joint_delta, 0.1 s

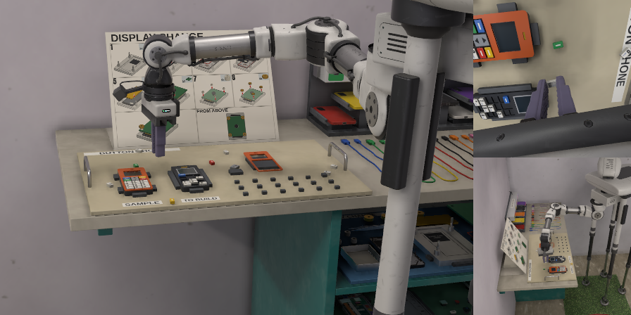R joints 33 98 -97 86 -82 84 -18, 810 92 55, 1 0 -100, 94 -34 1, 14. Torso joints 645. Base. Camera -525 1120 633, 68 -65 -33, -68 -73 3

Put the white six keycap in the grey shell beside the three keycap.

R545518497598510482837495 B500500500
